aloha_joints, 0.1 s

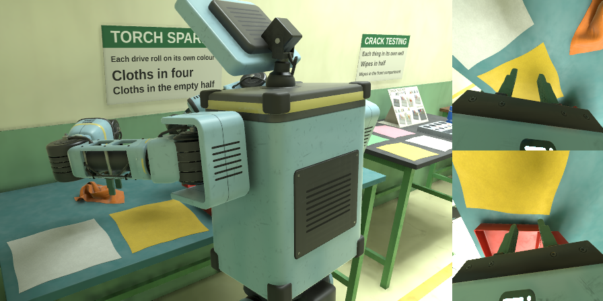R joints 110 2 -123 77 -71 66 -34, 476 -15 124, 2 -8 -100, 98 18 0, 42. L joints 86 34 -83 78 -95 87 84, 527 214 129, -4 -7 -100, 66 -75 2, 42. Torso joints 517. Base. Camera -565 664 665, 72 -62 -32, -64 -76 4
[1.496, 0.600, -1.452, 1.356, -1.658, 1.521, 1.471, 0.38, 1.925, 0.038, -2.154, 1.348, -1.236, 1.145, -0.586, 0.38, 0.517, 0.000, 0.000, 0.000]

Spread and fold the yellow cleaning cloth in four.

[1.476, 0.581, -1.445, 1.319, -1.665, 1.496, 1.599, 0.38, 1.897, 0.005, -2.164, 1.269, -1.228, 1.163, -0.563, 0.38, 0.517, 0.000, 0.000, 0.000]
